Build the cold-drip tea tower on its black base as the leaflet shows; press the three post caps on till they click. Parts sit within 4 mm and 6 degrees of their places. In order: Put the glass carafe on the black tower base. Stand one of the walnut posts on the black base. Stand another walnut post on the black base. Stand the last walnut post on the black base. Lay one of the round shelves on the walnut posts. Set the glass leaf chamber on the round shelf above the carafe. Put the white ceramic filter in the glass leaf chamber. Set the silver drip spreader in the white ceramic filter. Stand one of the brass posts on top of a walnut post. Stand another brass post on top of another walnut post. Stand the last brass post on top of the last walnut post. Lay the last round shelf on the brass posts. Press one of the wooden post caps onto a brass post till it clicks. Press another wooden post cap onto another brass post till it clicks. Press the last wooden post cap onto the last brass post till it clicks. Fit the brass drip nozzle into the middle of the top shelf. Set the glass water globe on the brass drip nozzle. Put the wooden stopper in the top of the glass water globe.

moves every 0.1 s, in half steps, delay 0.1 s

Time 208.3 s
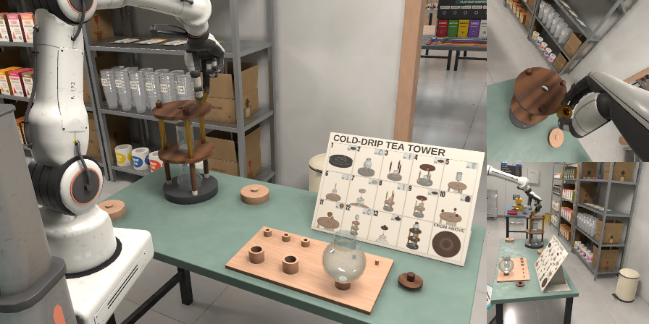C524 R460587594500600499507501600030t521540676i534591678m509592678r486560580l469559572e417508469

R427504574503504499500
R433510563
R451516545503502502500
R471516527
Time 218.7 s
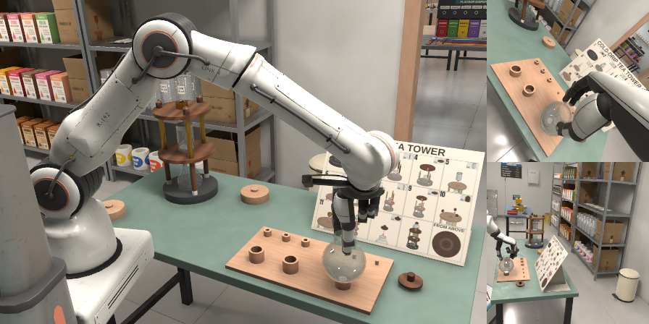C524 R553648471500600500509500600054t521529677i534603678m509605678r486558593l470556584e468530445

Ri500494500m500495500
Ri499499500m500495500
R498500499m500495500
Rm500495500
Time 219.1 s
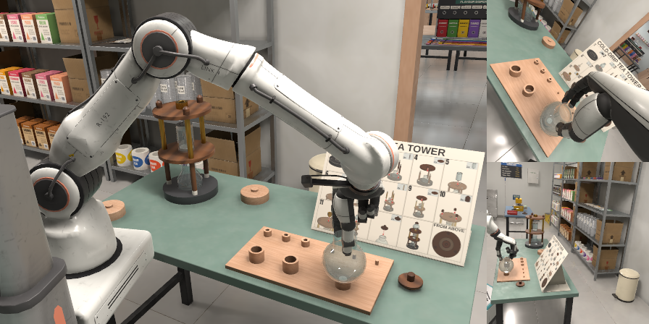C524 R553648471500600500509500600050t521526677i534598678m509599678r486558593l470556584e467530445

Rt501511499i500493499m500497499r500500499l501500499
Rt502521496i499489497m500494497r500500496l501500496
Rt502528494i499486497m499490496
R499496502m499489496r500500496l501501496
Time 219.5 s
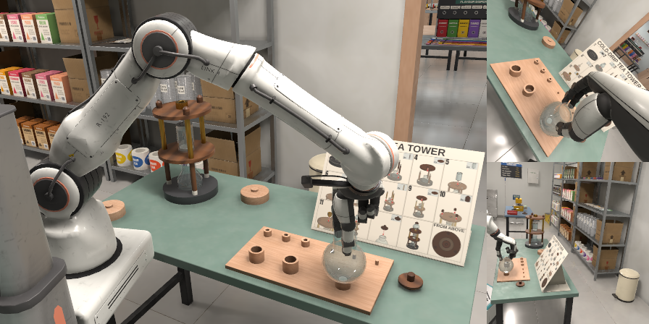C524 R553648471500600500509500600047t521529677i534596678m509597678r486558592l470556583e467530445

R499478502i498486497m499487496r500500496l501501496
R499460502r499500496
R496452502m500488496r499501496l500501497
R490454510r500501496l500501497
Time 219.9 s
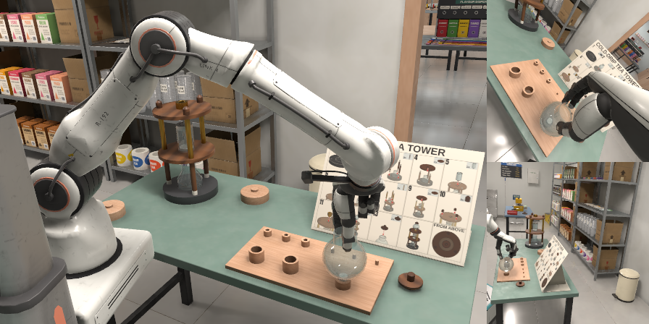C524 R553644471500600500509500600045t521529676i534596678m508597678r486557586l470557578e466528446

R478456526
R467454546r500501497l500501497
R454450564
R446444573r499502498
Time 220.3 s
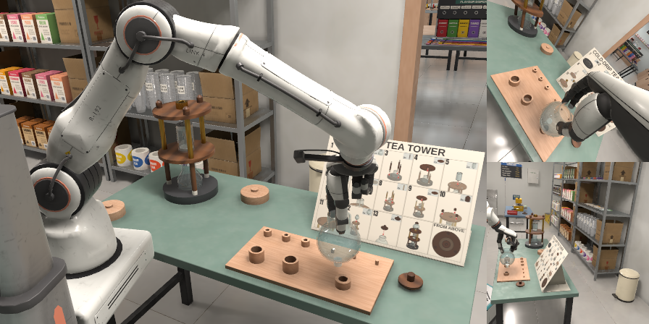C524 R549635477500600500509500600046t521529676i533596678m509597678r486558582l470558574e459523448

R442442577
R441444574
R441446574r500502499l500501499
R444448574
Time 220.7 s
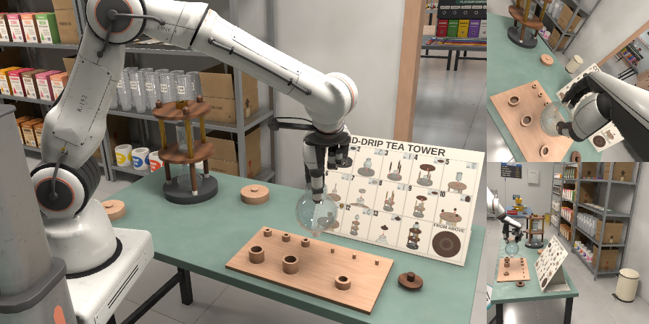C524 R537623493501600500509500600046t521529676i533596678m509597678r486560580l469559573e446515453

R442446577
R442446577
R443446575
R443446575
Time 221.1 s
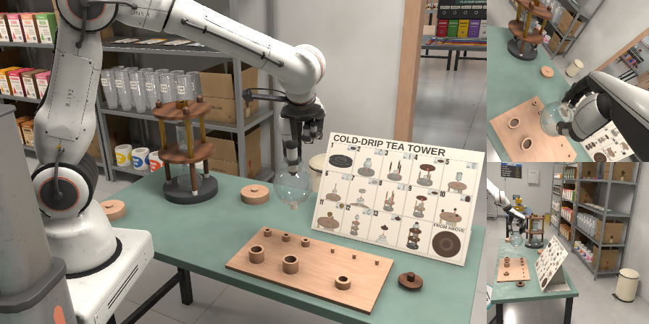C524 R525612509501600499509501600046t521529676i533596678m509597678r486561579l469560572e433510456

R441446574
R442446573
R444448574
R444448574502502501500
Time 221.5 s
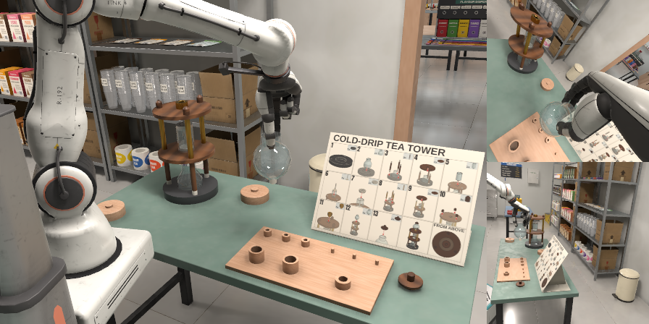C524 R512601526501600499509501600046t521529676i533596678m509597678r486561579l469560572e422507457

R443446575
R443444575
R442446573
R442448573
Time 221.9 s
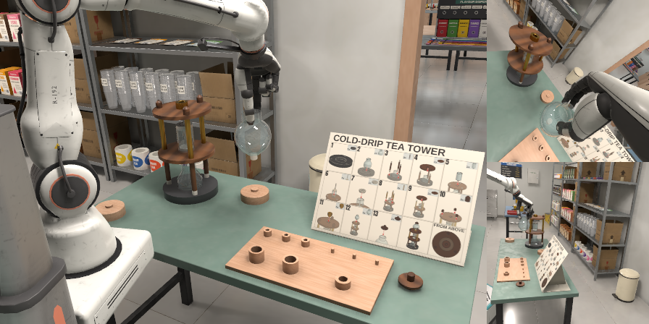C524 R500590542500600499510501599046t521529676i533596678m509597678r486561579l469560572e415506456

R441448574
R441450574
R441450574
R441450574
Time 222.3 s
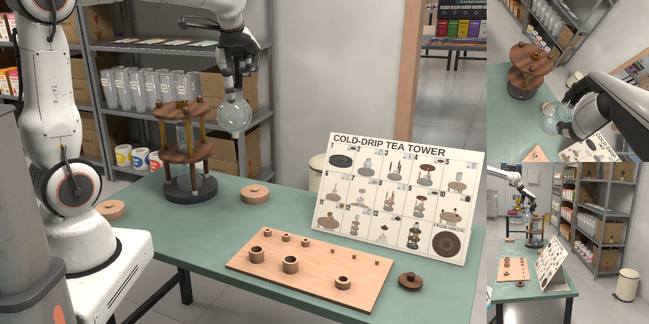C524 R487579559500600499510501599046t521529676i533596678m509597678r486561579l469560572e413506456

R441454574503502499500
R437456577
R437460577
R437464577
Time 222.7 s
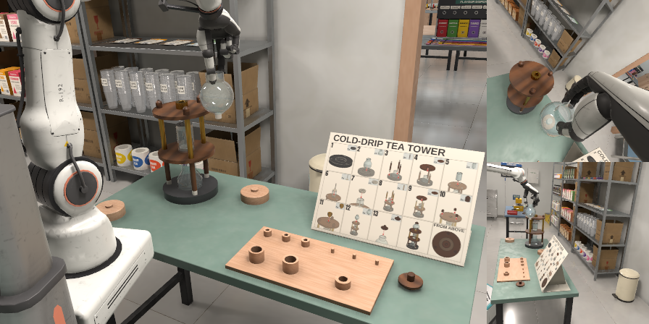C524 R474570575501600499511501599046t521529676i533596678m509597678r486561579l469560572e413507460

R434470578
R434476578502498501500
R433480579
R433486579
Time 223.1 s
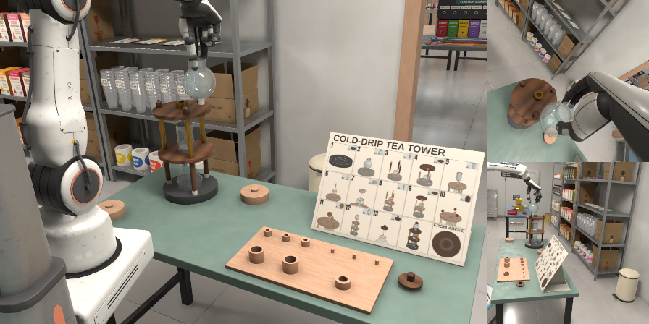C524 R460563593501600498511501599046t521529676i534596678m509597678r486561579l469560572e416508468

R436494574503498502500
R441502565
R457506547
R474508529
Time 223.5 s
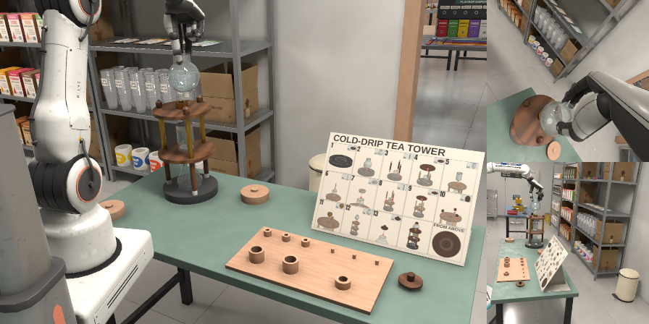C524 R446562609500600499510501599046t521529676i534596678m509597678r486561579l469560572e416511479

R491506511
hold
hold
hold
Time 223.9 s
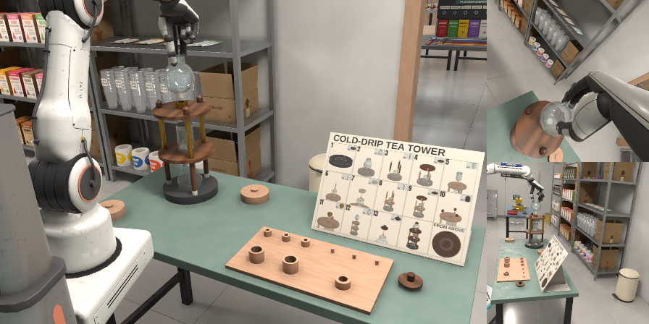C524 R443564614500600499510501600046t521529676i534596678m509597678r486561579l469560572e416512482

hold
hold
hold
R500496496
R501496494
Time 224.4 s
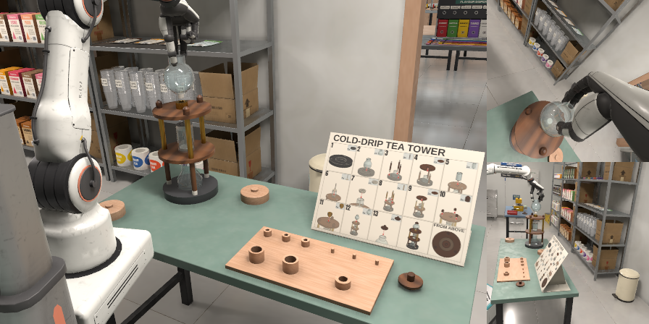C524 R443564614500600500510500600046t521529676i534596678m509597678r486561579l469560572e416512482

hold
hold
hold
R503502495
R503506495499500502500
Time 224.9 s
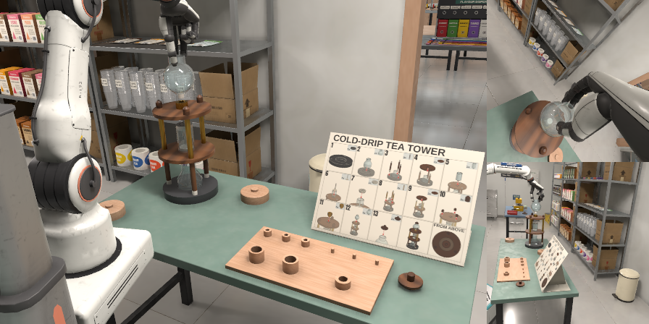C524 R443564613500600500510500600046t521529676i534596678m509597678r486561579l469560572e416512481

R501510494
R499514497
R499516497
R499516497
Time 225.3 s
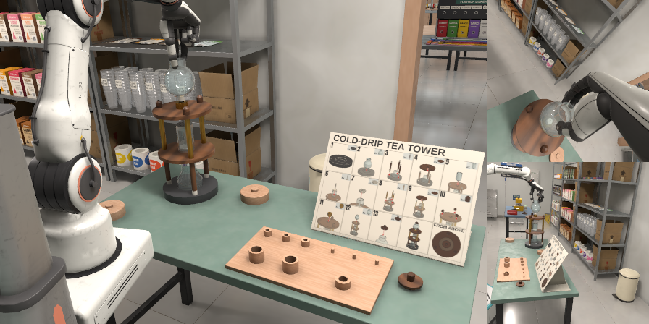C524 R443567613499600499510501600046t521529676i534596678m509597678r486561579l469560572e416512481

R501516498
R501516498
hold
hold
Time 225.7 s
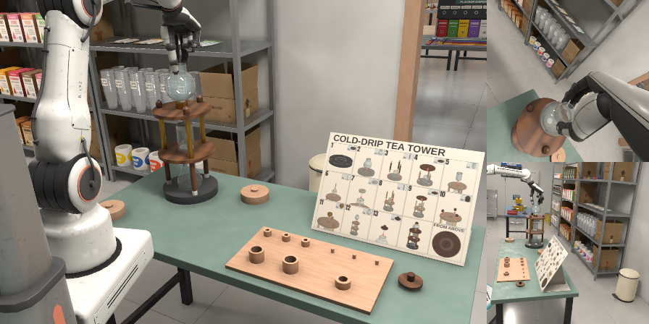C524 R443571613499600499510501600045t521529676i534596678m509597678r486561579l469560572e416511481

hold
R499502497t501519496i499489497m500491497
Rt500507499i500496499m500497499
Rt500499500i500501500m500501500
Ri500502500
Rt500499500i499502500m500502500
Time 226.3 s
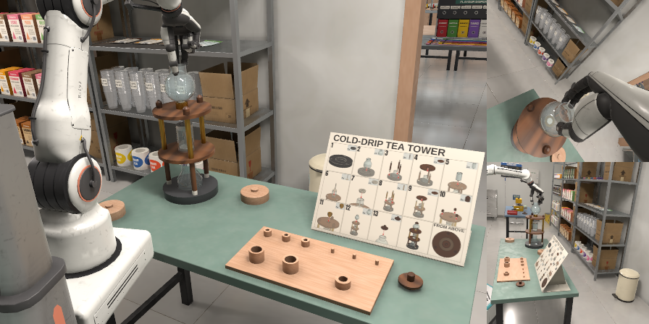C524 R443571613499600499510501600048t520528677i534596678m509597678r486561579l469560572e416511481

Rt500498500i500502500m500502500
Rt500495500i500507500m500507500r500499502l500499502
Rt501491500i500513500m500512500r500500505
Rt501495500r500499506l501497507
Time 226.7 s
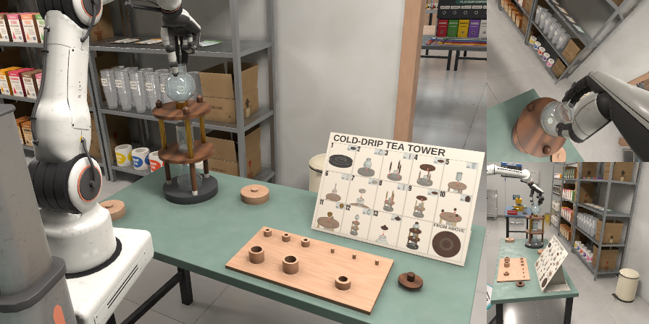C524 R443572613499600499510501600055t520525677i534601678m509601678r486561580l469559572e416511481

Rt501499500r500499504l502496506
Rt500502500r500496506l501498507
Rr500497505l501499505
R501494498r500498505l500501504
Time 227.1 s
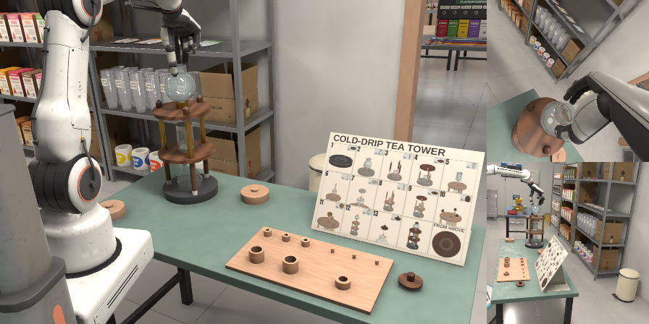C524 R443572613499600499510501600069t521521677i534611678m509611678r486559587l470555580e416511481

R501480498l501500502
R500466496r500500503
R500460496l500500501
R501464498
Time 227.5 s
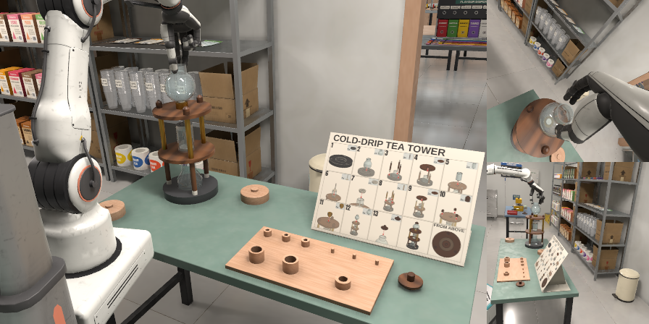C524 R443568613499600499510501600069t521521677i534611678m509611678r486557593l470555584e416511481

R501478498
hold
hold
R508484491t500503500i500497500m500497500
